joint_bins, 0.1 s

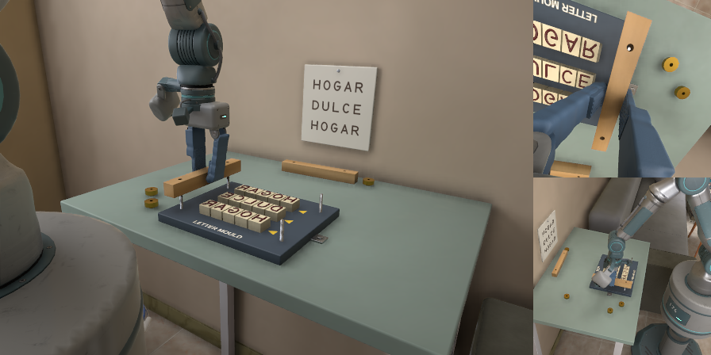R joints 35 28 122 0 30 11, 395 -260 64, 0 0 -100, 72 69 0, 24. Torso joints 151. Base. Camera -348 -220 311, 92 -22 -32, -22 -97 2

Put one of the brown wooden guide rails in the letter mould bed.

128 129 128 128 126 128 35 128 128 128 128
